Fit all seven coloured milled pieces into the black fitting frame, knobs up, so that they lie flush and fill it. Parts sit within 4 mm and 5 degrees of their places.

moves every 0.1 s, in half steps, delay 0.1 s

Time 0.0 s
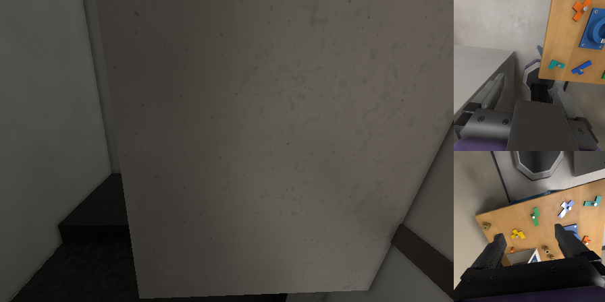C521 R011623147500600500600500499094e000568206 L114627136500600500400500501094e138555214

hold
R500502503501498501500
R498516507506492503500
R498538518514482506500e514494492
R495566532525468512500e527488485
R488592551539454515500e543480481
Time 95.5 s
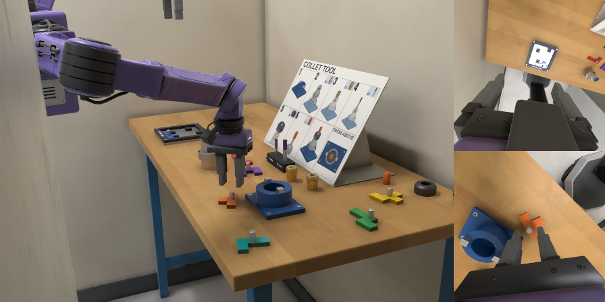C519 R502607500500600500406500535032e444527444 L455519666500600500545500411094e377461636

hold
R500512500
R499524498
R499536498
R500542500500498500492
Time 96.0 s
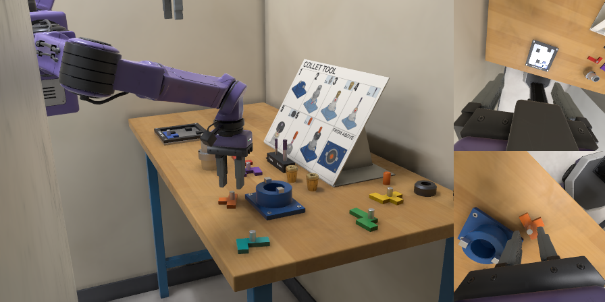C519 R502609500500600500406500535032e445528444 L455519666500600500545500411094e377461636

R500536500
R500526500
R498514501500500500500
hold
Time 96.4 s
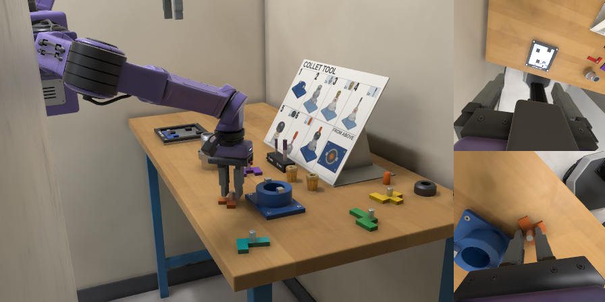C519 R502615500500600500406500534024e446528445 L455519666500600500545500411094e377461636

hold
R500500500
R500500500500500500476
hold
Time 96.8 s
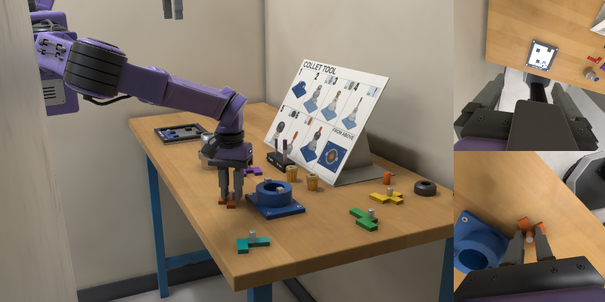C519 R502615500500600500406500534024e446528445 L455519666500600500545500411094e377461636

hold
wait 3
R500488500
R500472500
R503440505
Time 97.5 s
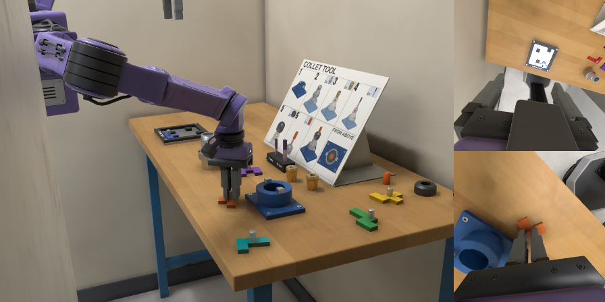C519 R502614500500600500406500534012e446528445 L455519666500600500545500411094e377461636

R505416513500504500500
R515414549500510500500
R524430587500518500500
R534456631498526501500e591492572 Le500500500
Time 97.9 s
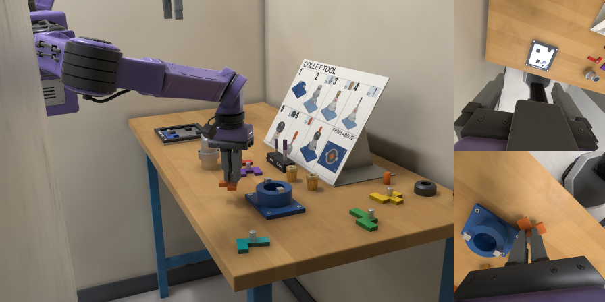C519 R503602505500600500408500538012e447527446 L455518666500600500545500411094e377461636

R540478663500534500500
R534492682500538500500
R524498689502540499500
R513496688502540499500e591494635
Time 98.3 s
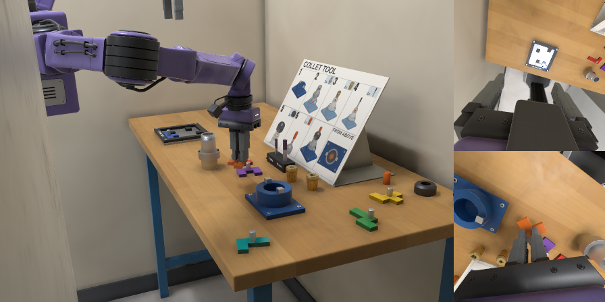C519 R509599531500600499416500555012e464525463 L455519666500600500545500411094e377461636

R502498685502540499500e575496639
R490498680502540499500e561498640
R479500677502542499500e549496642
R468500674502542499500e536496639
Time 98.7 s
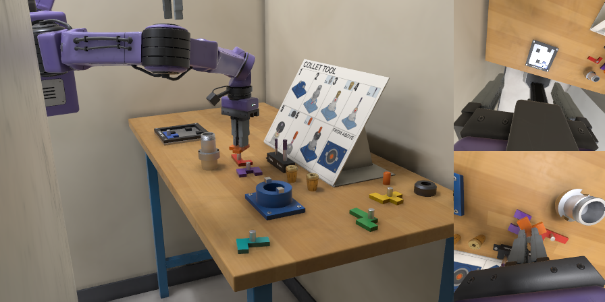C519 R508599558499600499430500571012e474525484 L455519666500600500545500411094e377461636

R456500671502542499500e525496639
R444498666502540499500e514492640
R433498663502540499500e503492637
R421498658502540499500e493492635
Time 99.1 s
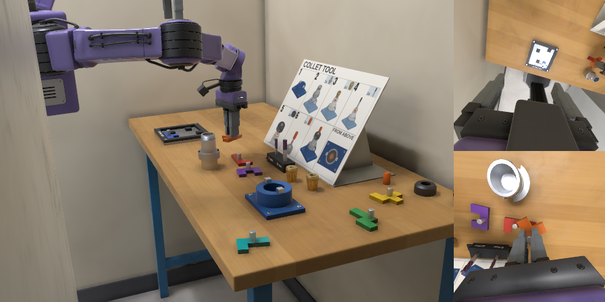C519 R500599584499600499447500585012e477524506 L455519666500600500545500411094e377461636

R411500655501540497500e483496634
R400500652502542499500e473494632
R389500648502542499500e464498635
R375500644502542499500e453496632
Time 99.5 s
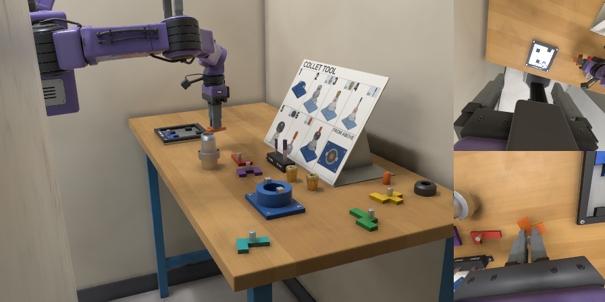C519 R486599607500600499467500594012e474523527 L455519666500600500545500411094e377461636

R367500637502540499500e444500628
R372504621502536499500
R388512599502530499500
R421534568502522499500
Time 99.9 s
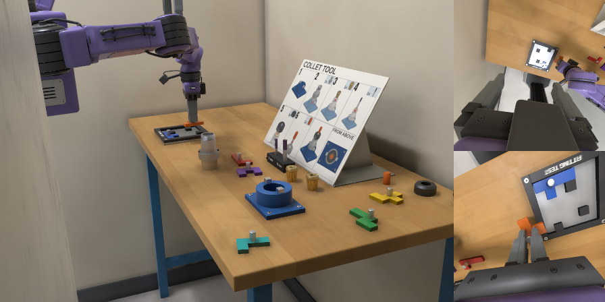C519 R466600627500600499486501599012e465523546 L455519666500600500545500411094e377462636

R451554540
R477558517e482536526
R491550505
R498530501
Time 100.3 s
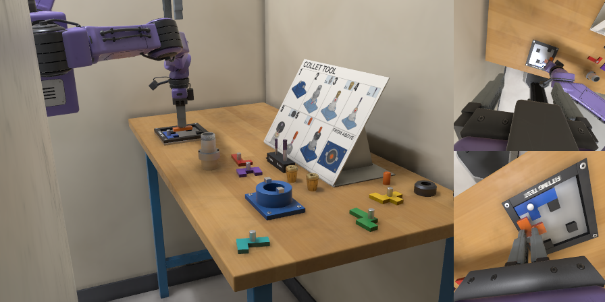C519 R460607631500600500491500600012e460527551 L455519666500600500545500411094e377461636

hold
R500506500
hold
hold
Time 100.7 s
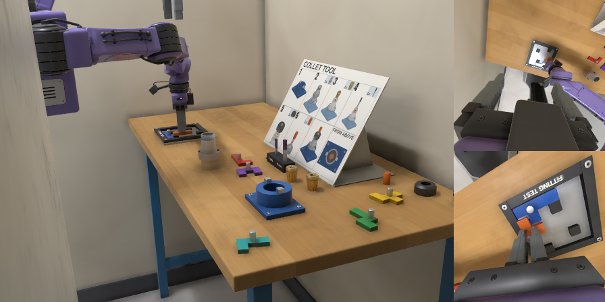C519 R460609632500600500491500600012e460528552 L455519666500600500545500411094e377461636

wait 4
R500502500
R500504500
R500510500
R500512500
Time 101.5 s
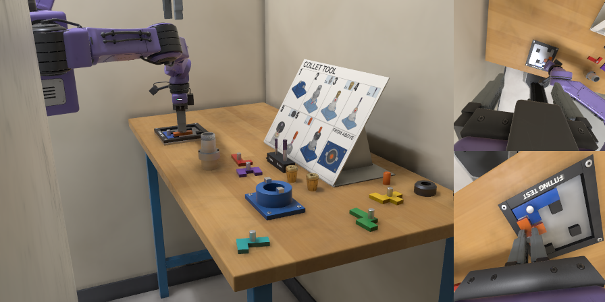C519 R460610632500600500491500600012e460529552 L455519666500600500545500411094e377461636

R500514500
R500514500
R499512498
R499510498
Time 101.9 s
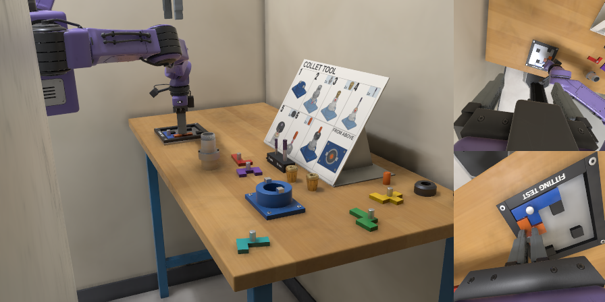C519 R460612632500600500491500600012e459530552 L455519666500600500545500411094e377461636

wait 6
R500502500
hold
hold
R500502500500500500510
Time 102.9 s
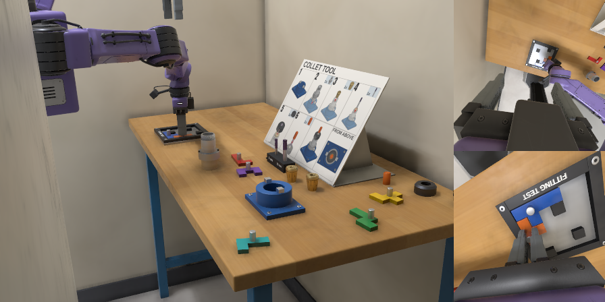C519 R460613631500600500491500600012e459530552 L455519666500600500545500411094e377461636

R500502500498500501507
hold
hold
hold
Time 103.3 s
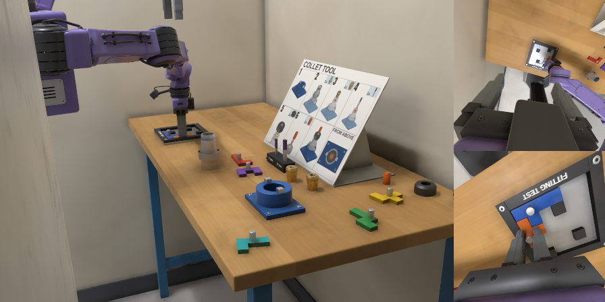C519 R460613631500600500491500600019e459530552 L455519666500600500545500411094e377461636

R499488498
R499472498
R501450493502498499500e516470483
R499434480500496500500e525460471
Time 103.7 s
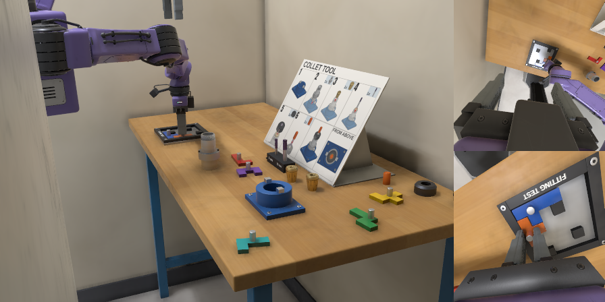C519 R460610631500600500491500600019e460528552 L455519666500600500545500411094e377461636

R499442444500490500500e542452439
R498460403500482500513e556452411
R500480361500474500500e568458373
R501490334500470500500e565464351
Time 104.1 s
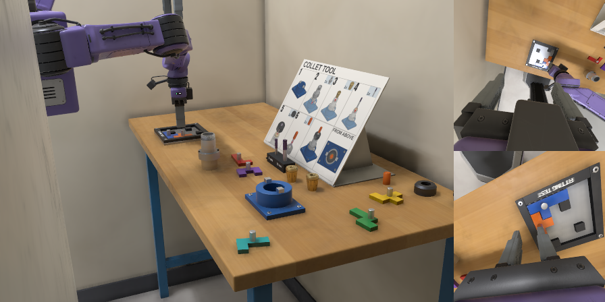C519 R460603620500600501484500599032e468521540 L455519667500600500545500411094e377461636

R504496318498466501500e556472338
R506498313498464501500e542480332
R511500313498464501500e527488322
R513500313498464501500e511496317
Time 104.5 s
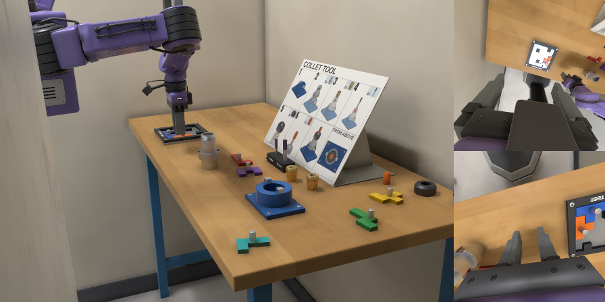C519 R462602592501600501466499594032e476517515 L455519666500600500545500411094e377461636

R516502314498464501500e493500313
R520502314496464502500e474506312
R526502316496464502500e454510309
R529502317496464502500e433520311
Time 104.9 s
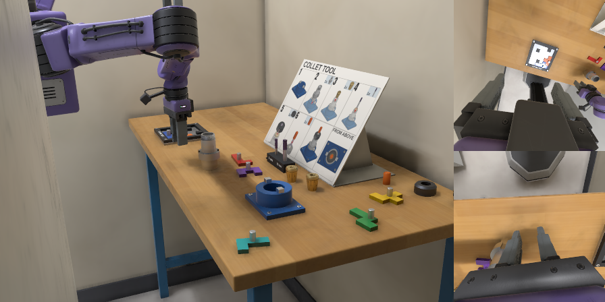C519 R466602564500600501449499586032e474518486 L455519666500600500545500411094e377461636

R534502318497464499500e410530315
R538500321497464499500
R544502320497464499500
R547502321496464502500
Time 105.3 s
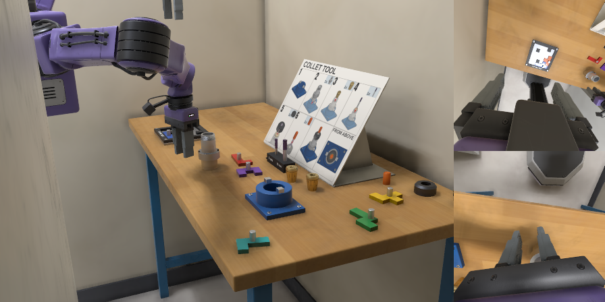C519 R472602537501600501434499575032e459523457 L455519666500600500545500411094e377461636

R551502320496464502500
R555502323496464502500
R559502323498464501500
R563502325498464501500
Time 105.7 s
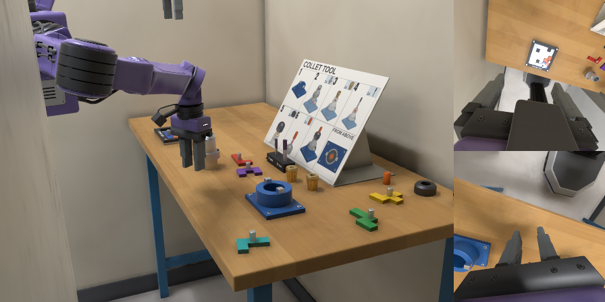C519 R481602511500600501421499561032e438529440 L455519666500600500545500411094e377461636

R567502325497464499500e407528466
R572502325497464499500e432520480
R576502325497464499500
R582502327498464501500
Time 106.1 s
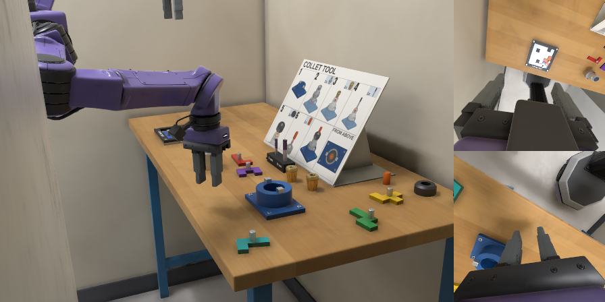C519 R492602485500600501411500545032e425533436 L455519666500600500545500411094e377461636

R585502329498464501500
R586504335498464501500
R579512355497468499500
R567522380497474499500
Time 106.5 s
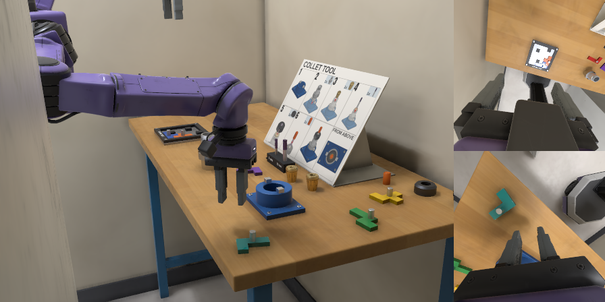C519 R507603458499600501403499525032e427533436 L455519666500600500545500411094e377461636

R547526418499482498500
R526526452
R513520477
hold
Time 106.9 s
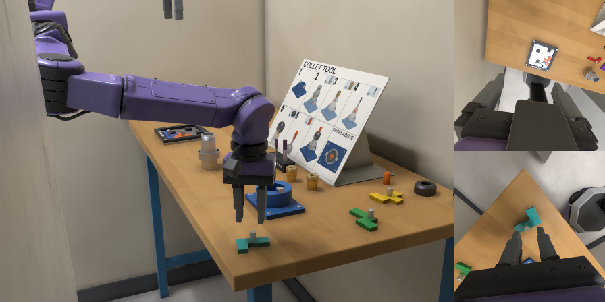C519 R511607451500600501402499520032e431532437 L455519666500600500545500411094e377461636

hold
hold
hold
R499512498
R499522498
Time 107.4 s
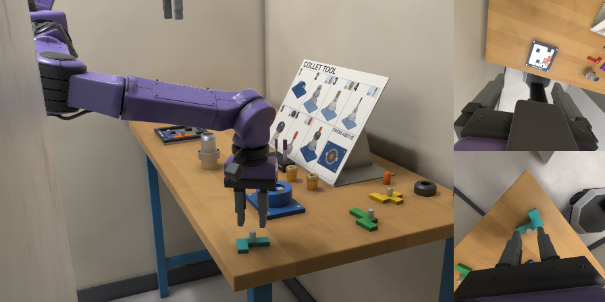C519 R512607450500600500402500520032e431532437 L455519666500600500545500411094e377461636

R501534497
R502540499500500500492
R500536500
R500526500
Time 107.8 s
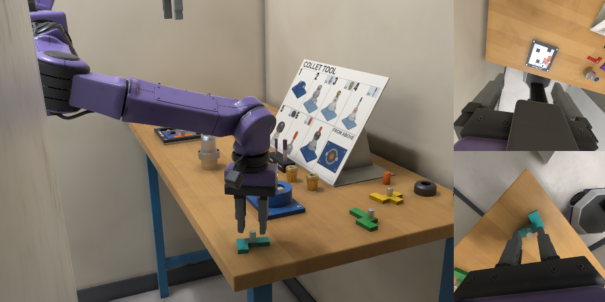C519 R512613450500600500402500519024e433532438 L455519666500600500545500411094e377461636

hold
hold
hold
hold
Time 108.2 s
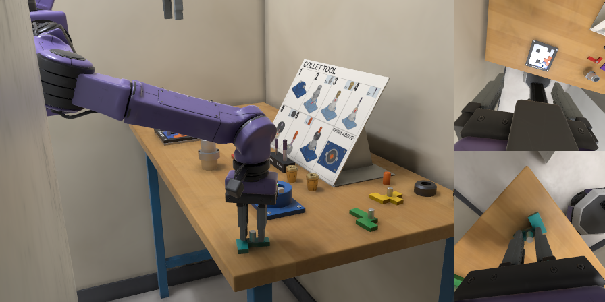C519 R512615450500600500402500520024e434532438 L455519666500600500545500411094e377461636

R500500500500500500476
hold
hold
hold
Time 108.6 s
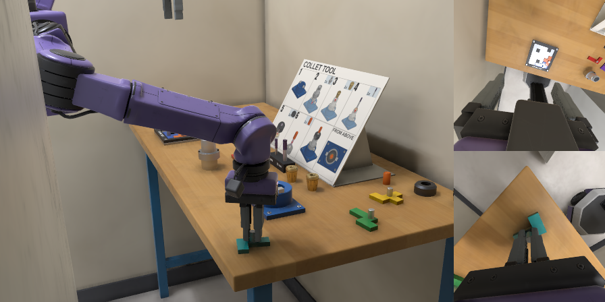C519 R512615450500600500402500520012e434532438 L455519666500600500545500411094e377461636

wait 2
R500490500
R500476500
R499446503
R496420509500502500500
R482404530500508500500
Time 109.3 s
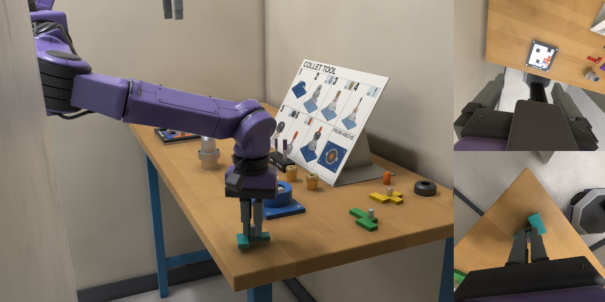C519 R512609450500600500402500520012e431532438 L455519666500600500545500411094e377461636

R467406556500514500500
R446430590498522501500
R432458618498530501500
R423480639498534501500
